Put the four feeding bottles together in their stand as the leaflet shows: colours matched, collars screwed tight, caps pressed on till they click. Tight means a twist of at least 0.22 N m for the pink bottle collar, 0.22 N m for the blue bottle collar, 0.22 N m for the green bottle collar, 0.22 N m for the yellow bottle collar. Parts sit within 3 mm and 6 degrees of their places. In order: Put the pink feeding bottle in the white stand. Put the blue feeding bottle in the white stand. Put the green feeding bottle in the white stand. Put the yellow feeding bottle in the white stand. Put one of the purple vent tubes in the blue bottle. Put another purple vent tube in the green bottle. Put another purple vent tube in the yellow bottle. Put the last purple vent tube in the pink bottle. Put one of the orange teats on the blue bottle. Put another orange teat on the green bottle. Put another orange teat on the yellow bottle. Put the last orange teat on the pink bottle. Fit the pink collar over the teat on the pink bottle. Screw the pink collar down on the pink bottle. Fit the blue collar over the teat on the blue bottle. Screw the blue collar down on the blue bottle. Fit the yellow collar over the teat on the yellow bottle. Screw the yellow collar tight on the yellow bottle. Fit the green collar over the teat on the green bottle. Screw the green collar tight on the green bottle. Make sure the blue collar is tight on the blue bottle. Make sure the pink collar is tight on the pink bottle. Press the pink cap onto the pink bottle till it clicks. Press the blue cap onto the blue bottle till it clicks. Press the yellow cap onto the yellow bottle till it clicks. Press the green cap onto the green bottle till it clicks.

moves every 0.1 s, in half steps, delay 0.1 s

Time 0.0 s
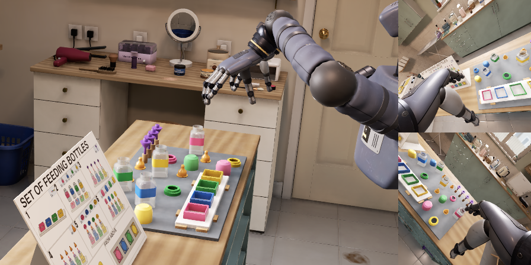C518 R554632769500600500401500487096t515488623i521606624m504606625r487607622l472604602e632637796 L528611652500600500599500513096t515512623i521394624m504394625r487393622l472396602e575579578

hold
B502500506
B508500521
R497500498 L499500497 B514500538
B516501547
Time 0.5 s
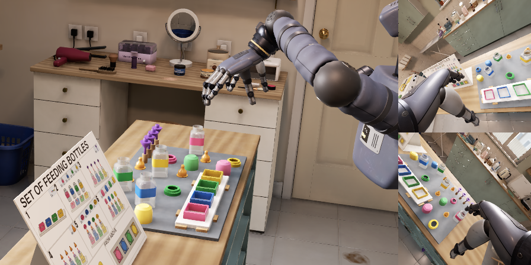C518 R545632763499600499402499481096t515488623i521606624m504606625r487607622l472604602e622637794 L527610644500600500598500519096t515512623i521394624m504394625r487393622l472396602e577579573

B515501543
B510500528
hold
R509498508 L506496509
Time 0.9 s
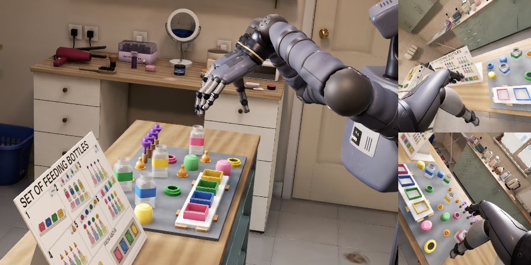C518 R531632750500600500404500472096t515488623i521606624m504606625r487607622l472604602e605636790 L523611630500600500596500528096t515512623i521394624m504394625r487393622l472396602e581579565

hold
hold
hold
hold
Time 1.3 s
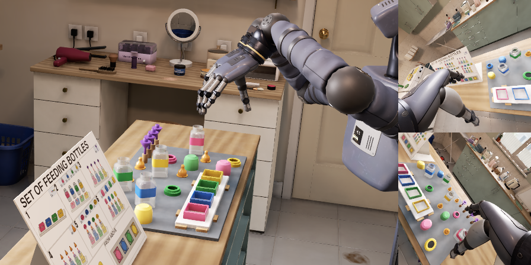C518 R532632752500600500404500473096t515488623i521606624m504606625r487607622l472604602e606637790 L524611632500600500596500527096t515512623i521394624m504394625r487393622l472396602e581579566

hold
L503498502
hold
hold
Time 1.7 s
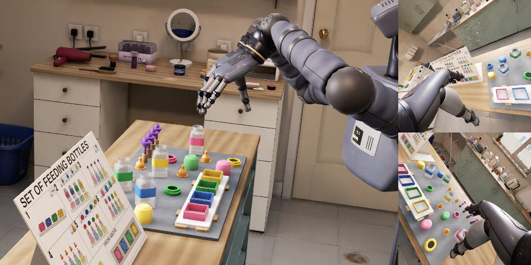C518 R532632752500600500404500473096t515488623i521606624m504606625r487607622l472604602e606637790 L524611632500600500596500527096t515512623i521394624m504394625r487393622l472396602e581579566

hold
Ri501500500r500495501
Rm501500500r500472499l501485506
Ri502500500m502500500r501441477l505454502
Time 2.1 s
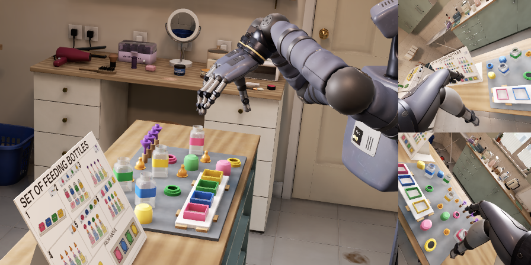C518 R532632752500600500404500473096t515488623i522605624m504606625r487596623l472600604e606637790 L524611632500600500596500527096t515512623i521394624m504394625r487393622l472396602e581579566

Rr502443452l507438477
Rr504470449l505456453
Rl502485461
Rl501500480
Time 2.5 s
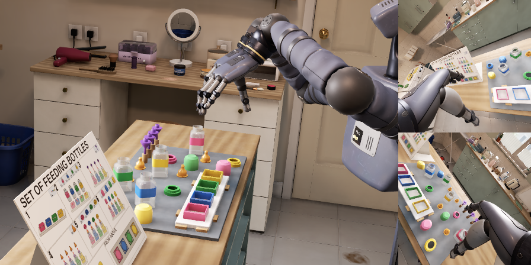C518 R532632752500600500404500473096t515488623i523606624m506606625r490540569l478538566e606637790 L524611632500600500596500527096t515512623i521394624m504394625r487393622l472396602e581579566

hold
Rr500500499l501500498
R499500497l500500499
R495500492500498500500
R490500489500496500500
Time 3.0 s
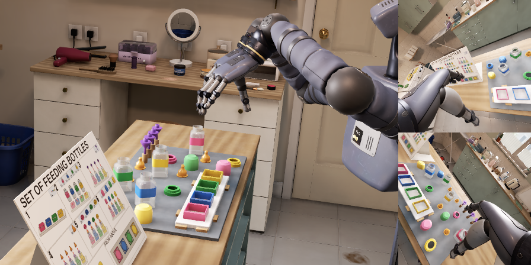C518 R532632751500600500404500472096t515488623i523606624m506606625r490540566l479539560e605636790 L524611632500600500596500527096t515512623i521394624m504394625r487393622l472396602e581579566

R488500485499496502500e485498497
R484500480497494501500e481500497
R480500475497492501500e478494497
R478500471499492502500e475490498
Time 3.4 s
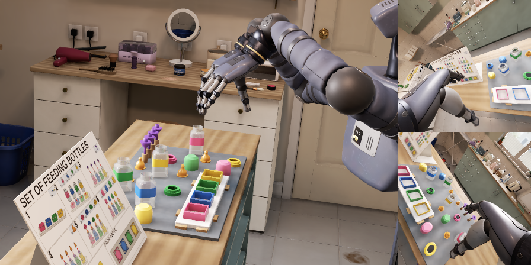C518 R529632747500600499405499468096t515488623i523606624m506606625r490540566l479539560e602635790 L524611632500600500596500527096t515512623i521394624m504394625r487393622l472396602e581579566

R478500469500492500500e474488500
R477498466500492500500e472484499
R475498465499492502500e473482497
R475500465499492502500e473480497
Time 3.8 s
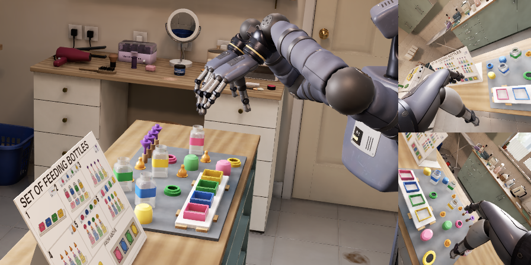C518 R524632740500600499407499462096t515488623i523606624m506606625r490540566l479539560e595631790 L524611632500600500596500527096t515512623i521394624m504394625r487393622l472396602e581579566

R474500466502492501500e473476497
R476500467502492501500e475472498
R476500470502494501500e479470499
R478502476503496499500e479470499
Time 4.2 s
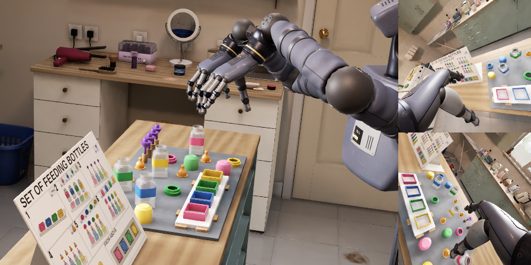C518 R518633733500600500410500457096t515488623i523606624m506606625r490540566l479539560e590625789 L524611632500600500596500527096t515512623i521394624m504394625r487393622l472396602e581579566

R478500483504498501500e484466499
R478502490504500501500e489462498
R478502497504502501500e494462501
R480506506504504501500e503464502
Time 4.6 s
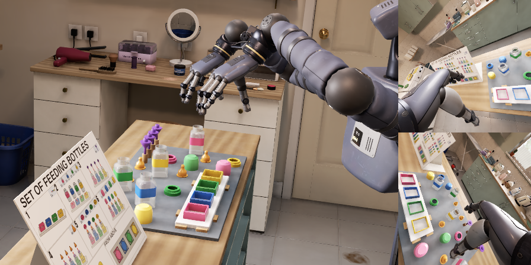C518 R513633730500600503410502456096t515488623i523606624m506606625r490540566l479539560e588615789 L524610632500600500596500527096t515512623i521394624m504394625r487393622l472396602e581579566

R483506515504506501500e508466503
R485506523504508501500e512466503 Le500502500
R486508532504510501500e518468505
R487504542503514502500e521468504
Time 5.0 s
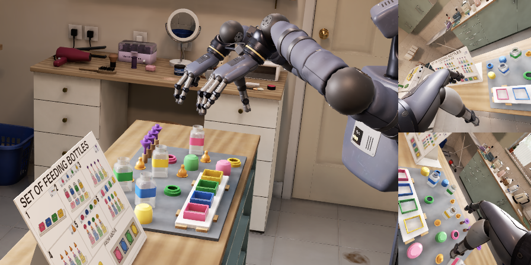C518 R509634734500600507408503461096t515488623i523606624m506606625r490540566l479539560e590608790 L524611632500600500596500527096t515512623i521394624m504394625r487393622l472396602e581579566

R491510547502516501500e527472506
R495508552502516501500e534470506
R499510557502516501500e533478505
R500512558500518500500e534484506
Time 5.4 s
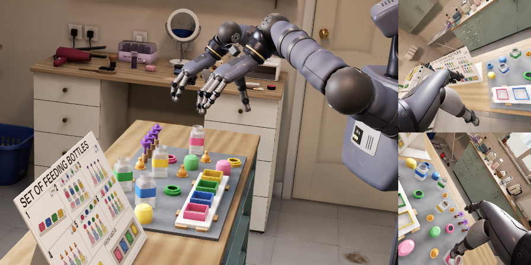C518 R507636745501600508404503472096t515488623i523606624m506606625r490540566l479539560e597602791 L524611632500600500596500527096t515512623i521394624m504394625r487393622l472396602e581579566

R502512559499518502500e539486506
R507516559497518501500e537490505
R510514557496516502500e536496504
R511514553496516502500e536498504
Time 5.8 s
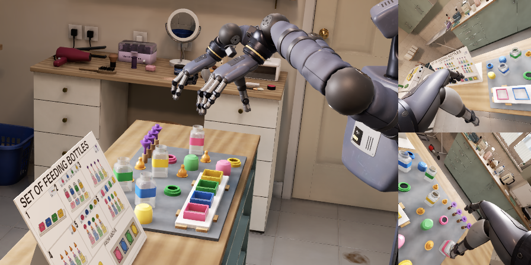C518 R508639758501600506401502485096t515488623i523606624m506606625r490540566l479539560e605600792 L524611632500600500596500527096t515512623i521394624m504394625r487393622l472396602e581579566

R512516548496516499500e531500504
R512516544496514499500e525502502
R513514539497512501500e525504502
R511512534497510501500e522508503
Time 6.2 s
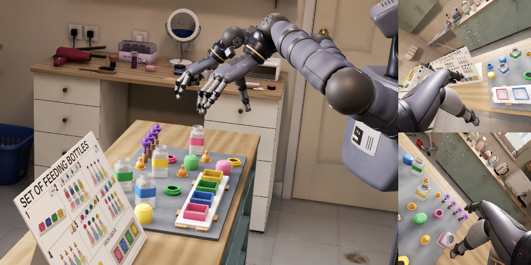C518 R511643768501600503400501496096t515488623i523606624m506606625r490540566l479539560e611600793 L524611632500600500596500527096t515512623i521394624m504394625r487393622l472396602e581579566

R510512525497508501500e516502501
R507510519497506501500e512502500
R506508513497504501500e507502500
R505504508e509506501
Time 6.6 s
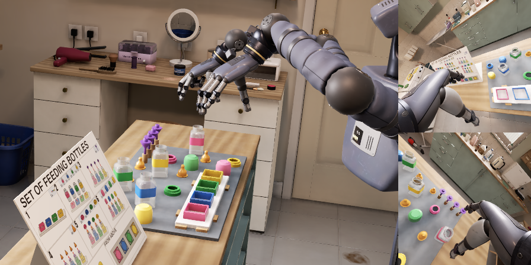C518 R512645774500600500400500502096t515488623i523606624m506606625r490540566l479539560e615601793 L524611632500600500596500527096t515512623i521394624m504394625r487393622l472396602e581579566

Re504502501
hold
hold
hold
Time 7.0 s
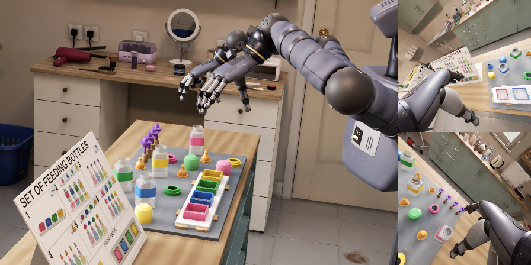C518 R513646774500600500400500502096t515488623i523606624m506606625r490540566l479539560e615601793 L524611632500600500596500527096t515512623i521394624m504394625r487393622l472396602e581579566

R500518500t500507501i500489501m500492500
R500538500t500512501i500485501m500488500
R500558500500502500500t500513501i500487500m500488500
R500572500t500512500i501491500m500488500
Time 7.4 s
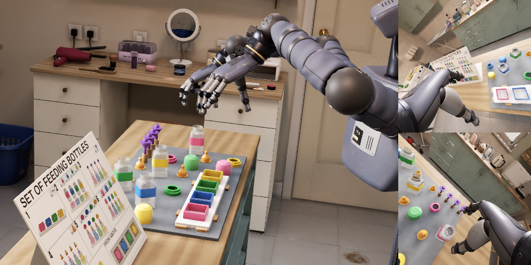C518 R513653774500600500400500503079t515499624i523591625m506595625r490540566l479539560e615601793 L524611632500600500596500527096t515512623i521394624m504394625r487393622l472396602e581579566

R500564500t500506500m500495500
R501544498t500505500i500497500m500495500
R501522498t500504500i500498500m500498500
Rt501514500i499494500m500493500r500500498l500501498
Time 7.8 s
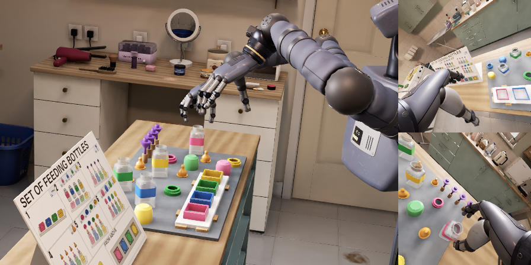C518 R513664774500600500400500503064t515507624i524585625m506587625r490540566l479539560e614601793 L524611632500600500596500527096t515512623i521394624m504394625r487393622l472396602e581579566

Rt500504500i500498500m500498500r500499500l500500499
Rt500497500i500502500r500500501
R500502500r500500501l501500501
R500514500i500502500
